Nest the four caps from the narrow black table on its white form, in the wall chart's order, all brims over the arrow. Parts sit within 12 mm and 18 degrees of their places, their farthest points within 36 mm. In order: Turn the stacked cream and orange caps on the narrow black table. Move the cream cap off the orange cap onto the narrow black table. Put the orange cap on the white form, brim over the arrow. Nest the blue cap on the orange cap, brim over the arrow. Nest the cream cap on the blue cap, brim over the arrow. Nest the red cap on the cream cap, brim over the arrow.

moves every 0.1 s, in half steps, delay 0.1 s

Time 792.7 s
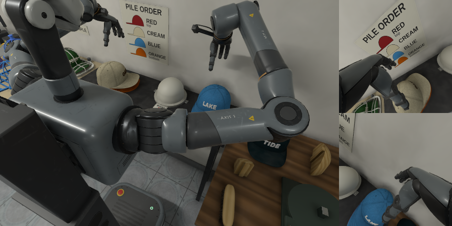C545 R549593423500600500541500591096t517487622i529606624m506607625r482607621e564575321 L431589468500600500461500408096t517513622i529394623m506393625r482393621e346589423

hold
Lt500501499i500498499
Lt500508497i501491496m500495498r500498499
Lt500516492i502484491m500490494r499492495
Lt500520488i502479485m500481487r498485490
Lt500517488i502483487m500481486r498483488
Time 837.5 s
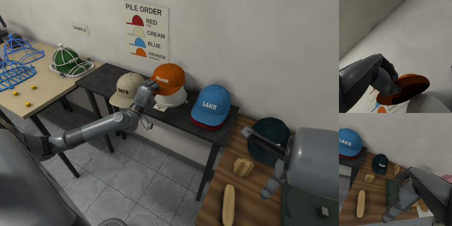C545 R564593294500600500581500558096t517487622i529606623m506607625r482607621e509548198 L487626421551513585490599491000t512477625i523464606m506463606r488464602e373652351

L508582507
L504578502500502497500
L502562499
L500542500
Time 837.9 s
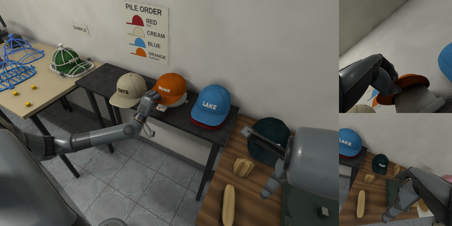C545 R564593294500600500581500558096t517487622i529606623m506607625r482607621e509548198 L489643423554511584494599491000t512477625i523464606m506463606r488464602e376653351

L500530500
L500522500
L500512500
hold
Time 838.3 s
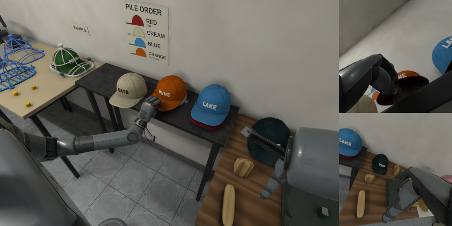C545 R564593294500600500581500558096t517487622i529606623m506607625r482607621e509548198 L489650423554510583494599492000t512477624i523464606m506463606r488464602e378653350

hold
hold
Lt508514499i500497504m500494506r499492507
Lt510513499i500496505m500492507
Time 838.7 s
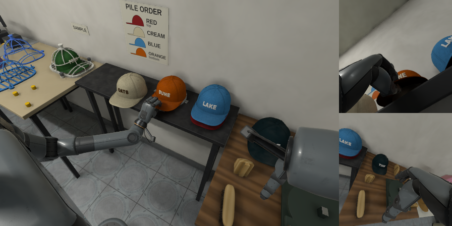C545 R564593294500600500581500558096t517487622i529606623m506607625r482607621e509548198 L489651423554511584494599491000t512477624i523464606m506463606r488464602e378653350

Lt510514499i500494505m500492507
Lt503508499i500496504m500495505r500496504
Lt497500499i500498503m500499503
Lt495493500m500499503r500499503
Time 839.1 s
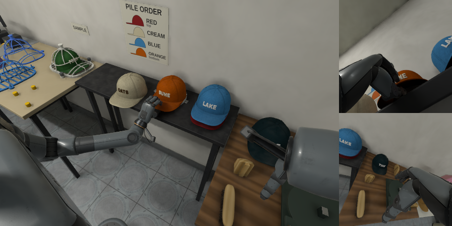C545 R564593294500600500581500558096t517487622i529606623m506607625r482607621e509548198 L489651423554511584494599491017t521491623i523459611m506455613r487456609e378653350

Lt496491500i500499502m500499503r500499503
Lt498492500i500498502
Lt500495500i500498502r500499502
Lt500496500i500498502r500499501
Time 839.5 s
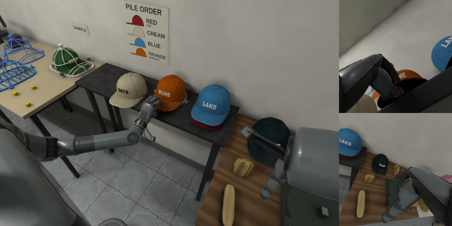C545 R564593294500600500581500558096t517487622i529606623m506607625r482607621e509548198 L489651423554511584494599491011t517483623i523458615m506453617r487455613e378653350

Lt500495501i500498502
Lt501492501i500498502
Lt501491501i500498502
Lt501496501
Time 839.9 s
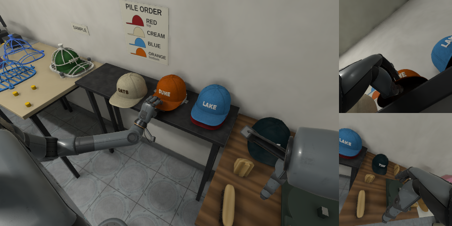C545 R564593294500600500581500558096t517487622i529606623m506607625r482607621e509548198 L489651423554511584494599491008t517478624i523455617m506453618r487454614e378653350

Lt500504501i500499501
Lt498514501
Lt497521499
Lt498518498
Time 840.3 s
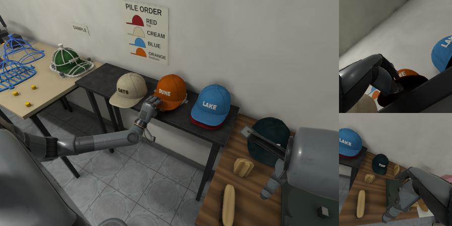C545 R564593294500600500581500558096t517487622i529606623m506607625r482607621e509548198 L489651423554511584494599491009t517479625i524454619m506453618r487454614e378653350

Lt498512498
Lt501495499
Lt502484500
Lt503479499
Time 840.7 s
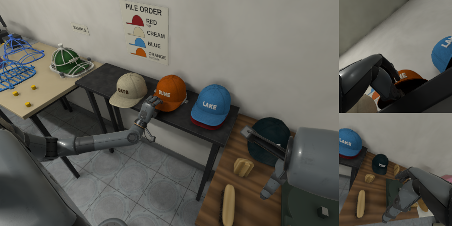C545 R564593294500600500581500558096t517487622i529606623m506607625r482607621e509548198 L489651423554510584494599492024t515494624i524454619m506453618r487454614e378653350

L495500494
L488500484
L480500470
L470498457t500498500e461502482
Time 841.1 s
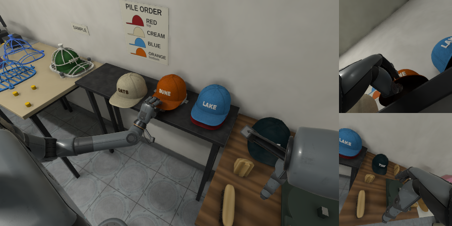C545 R564593294500600500581500558096t517487622i529606623m506607625r482607621e509548198 L488651421554511584494599491005t518475623i524454619m506453618r487454614e376653349

L467498440e453502475
L468498422498500501500e452504461
L496494420497498502500
L547490434495498504500
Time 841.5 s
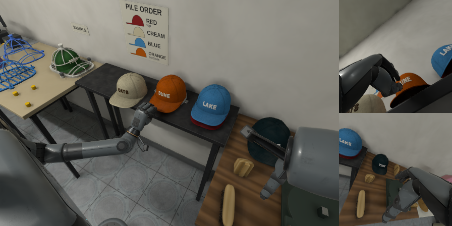C545 R564593294500600500581500558096t517487622i529606623m506607625r482607621e509548198 L481651408554512583493599491003t518473623i524454619m506453618r487454614e367654343

L585490447496498505500
L600490453495496506500e586520484
L600488453493496508500e589514485
L598486453493498508500e589502498
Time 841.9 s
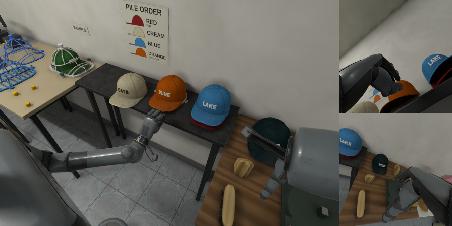C545 R564593294500600500581500558096t517487622i529606623m506607625r482607621e509548198 L496649395551516584490599487003t518473623i524454619m506453618r487454614e379659337

L596488451495498506500e588488523
L598490453495498506500e593476539
L593490457493498508500e592472528
L585490460492498506500e586476500
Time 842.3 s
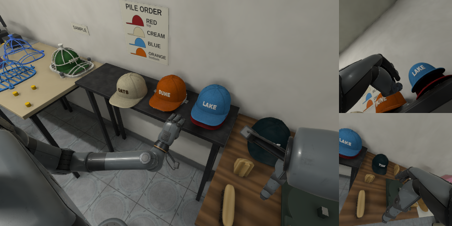C545 R563593294500600500581500558096t517487622i529606623m506607625r482607621e509548198 L518647385548522585486597483003t518473623i524454619m506453618r487454614e400657341

L569490465495498504500
L545494476497500502500
L523496487
hold
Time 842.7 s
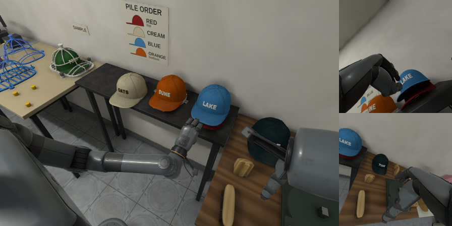C545 R564593294500600500581500558096t517487622i529606623m506607625r482607621e509548198 L533645378546527585483596479003t518473623i524454619m506453618r487454614e415652339

L501500502
hold
hold
Lt499512501i500505497m500506495r501507495
Lt499514501
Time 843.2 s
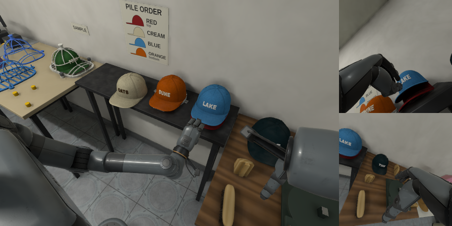C545 R564593294500600500581500558096t517487622i529606623m506607625r482607621e509548198 L535645378546527584483596478003t518473623i524454619m506453618r487454614e416652339

Lt499513500i500504497m500505495r500506495
Lt500507500i500502498m500503496r500503496
Li500501498m500502497r500502497
Li500501498m500501497r500502497
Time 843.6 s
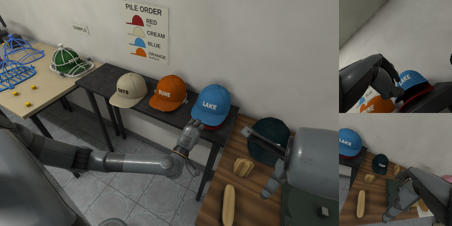C545 R564593294500600500581500558096t517487622i529606623m506607625r482607621e509548198 L534645378546527584483596478011t517486624i523459615m506459612r488461608e416652339

Lt500501500i500502498m500501497r500501497
Li500502497m500501497r500501497
Lm500501497r500501497
Li500501497m500501497r500501497
Li500502497
Li500502497
hold
L504504509501498502500i500501498
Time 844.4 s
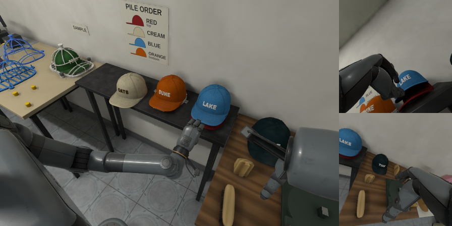C545 R564593294500600500581500558096t517487622i529606623m506607625r482607621e509548198 L534645378546527584483596478009t517488624i523463608m506462605r488464601e416652339

L510510523
L520512540500498500500
L529510554500498500500
L529506551e533474520
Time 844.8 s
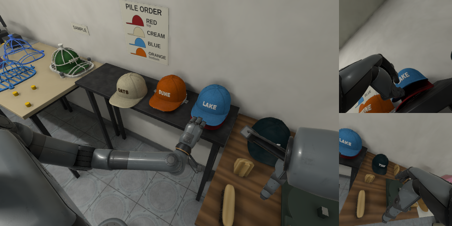C545 R564593294500600500581500558096t517487622i529606623m506607625r482607621e509548198 L538647385545527585482596478009t517488624i523464607m506462605r488464601e419650340

L523502543e528472527
L516502531503500498500e524474525
L511500521509500496500e522476519
L506500511517500492500e520480510
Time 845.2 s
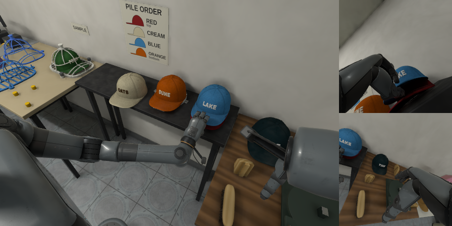C545 R564593294500600500581500558096t517487622i529606623m506607625r482607621e509548198 L542648393545525586484597481009t517488624i523464607m506462605r488464601e426644345

L500502503520502490500e520482507
L499502498517502489500
L497500500512500493500e514486505
L499498498
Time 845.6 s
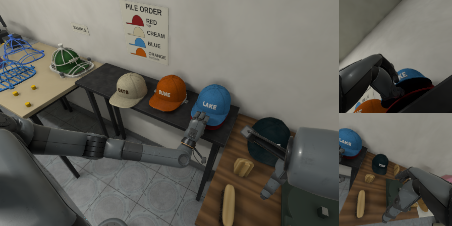C545 R564593294500600500581500558096t517487622i529606623m506607625r482607621e509548198 L543647394547510588490599494009t517488624i523464607m506462605r488464601e430640346

hold
hold
Lt499485500
Lt498483500
Lt499483499
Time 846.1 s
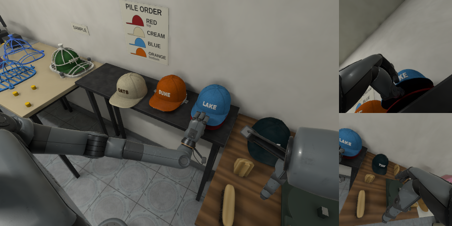C545 R564593294500600500581500558096t517487622i529606623m506607625r482607621e509548198 L543647394546509588491599495007t517486624i523464607m506462605r488464601e431639347

Lt500482498
Lt500480497
Lt499481497i500503499
Lt498481496i500505498
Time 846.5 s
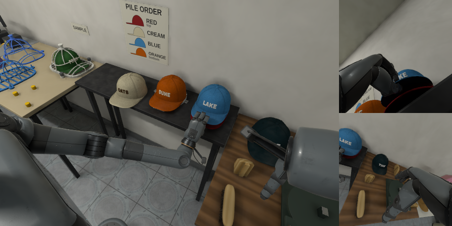C545 R564593294500600500581500558096t517487622i529606623m506607625r482607621e509548198 L543647394546509588491599495000t515476625i523462608m506460606r488464601e431639347

Li500506496m500503497
Li499507495m500504497r500501500
Lt498482495i499508493m500506495
hold
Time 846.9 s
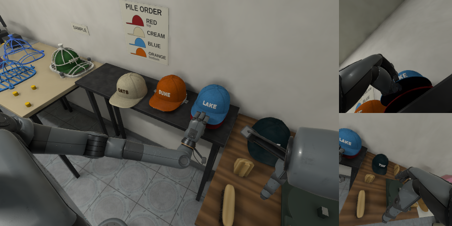C545 R564593294500600500581500558096t517487622i529606623m506607625r482607621e509548198 L543647394546509588491599495000t514475625i523462609m506460606r488463601e431639347

hold
Lt504482496i500501497m500501499
Lt505482496i500501497r500500499
L495500494
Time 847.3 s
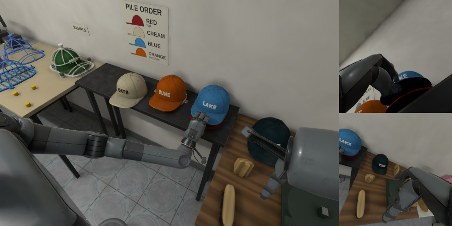C545 R564593294500600500581500558096t517487622i529606623m506607625r482607621e509548198 L543647394546509588491599495000t514476625i523463608m506461605r488463602e431639347

L489500483i500504496
L482498466i500507495r500501499
L473498455t502484497i500506497
L469500446e466524498
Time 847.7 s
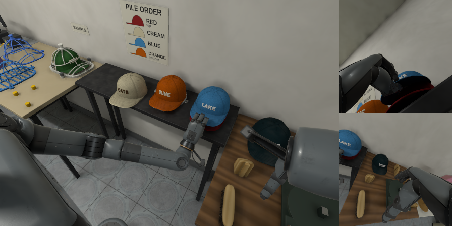C545 R564593294500600500581500558096t517487622i529606623m506607625r482607621e509548198 L541647390546509588490599495000t515475624i523461607m506460605r488463601e428642347

L467500444i500502499r500501500
L470494448i500503498
L472484451i500504497m500501499r500502500
L478458464499500498500t501484497i500506496r500503499
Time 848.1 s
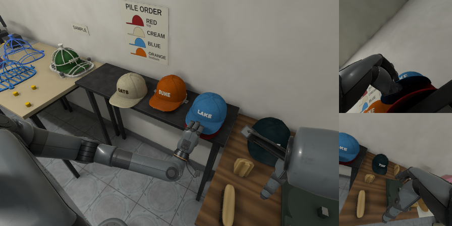C545 R564593294500600500581500558096t517487622i529606623m506607625r482607621e509548198 L534647378546509588490599494000t515475625i523462608m506460606r488463602e420647346

L489426483e485502514
L494404502500498500500t500483496i500507495r500503498e493492523
L490396513500498500500e489492526
L472412532t503483496i500502498r500499499e473496531
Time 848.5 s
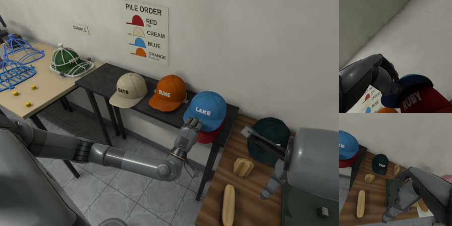C545 R564593294500600500581500558096t517487622i529606623m506607625r482607621e509548198 L531633374546510588490599493000t515476625i523462608m506461605r488464602e416648348

L447444556500500500500i500502497e446500539
L430466574t502483496i500503496r500499498e427500543
L425478583i500505494e420496541
L425482583500500500500t500484496i500507494r500501498e421492535
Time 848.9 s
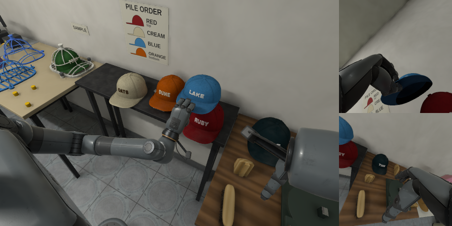C545 R564593294500600500581500558096t517487622i529606623m506607625r482607621e509548198 L521619384546511588490599492000t515475625i523461608m506460605r488463602e406648355

L427484579r500502499e422488532
L427490579e423486528
L425500580e424482523
L428512578t503484496i500503499r500502501e429482516
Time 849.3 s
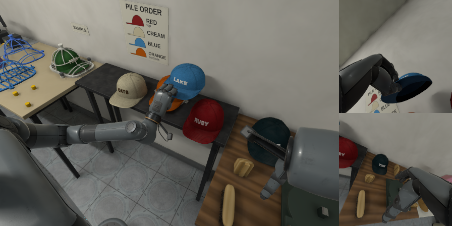C545 R564593294500600500581500558096t517487622i529606623m506607625r482607621e509548198 L504615402546512588489599492000t515475625i523462607m506461605r488463601e388646363

L435520570i500504499r500503501e437482510
L447522556t502484496i500505498e451486505
L465516537499498498500t501484496e468490502
L482508519t500484496i499507495r500502498
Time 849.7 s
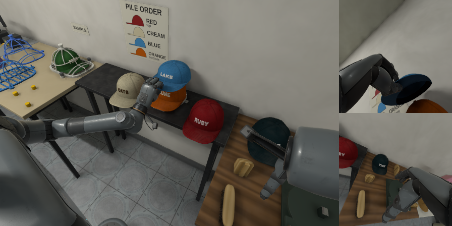C545 R563593294500600500581500558096t517487622i529606623m506607625r482607621e509548198 L489619417546512588490599492000t515475624i523462609m506461605r488464603e373642365

L493502508i499507494r500501497
hold
hold
hold
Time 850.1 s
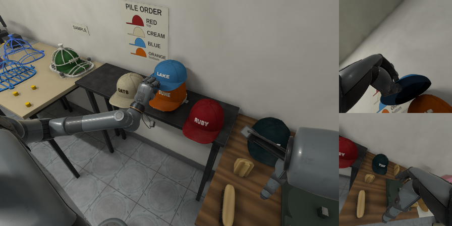C545 R564593294500600500581500558096t517487622i529606623m506607625r482607621e509548198 L487620420546512588490599491000t514476624i523463608m506461605r488464601e372641365

hold
L500510500504500499500
L500526500506502498500
L502550499509502496500
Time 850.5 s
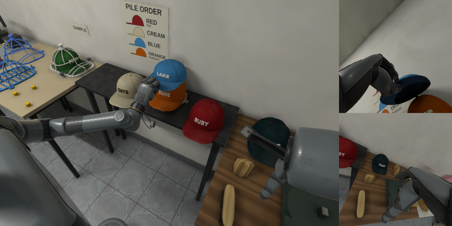C545 R564593294500600500581500558096t517487622i529606623m506607625r482607621e509548198 L487621420546511588490599493000t514476624i523463608m506461605r488464601e372641365

L502568499512502493500
L500574497509502496500
L500572497
L500558497
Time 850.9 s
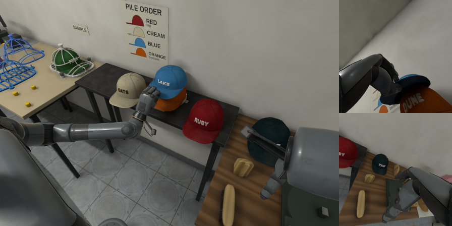C545 R564593294500600500581500558096t517487622i529606623m506607625r482607621e509548198 L487634420547504588493600499000t514476624i523463608m506461605r488464601e374644362

L500540500e509504498
L500526503497500502500
L501516504495500504500
L501506502
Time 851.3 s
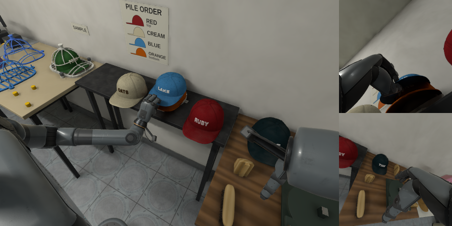C545 R564593294500600500581500558096t517487622i529606623m506607625r482607621e509548198 L488644420547505588493600498000t514475624i523463608m506461605r488464601e376646361

hold
hold
Lt504508500i500497503m500495505r500494506
Lt506514500i500496504m500492507r499492507
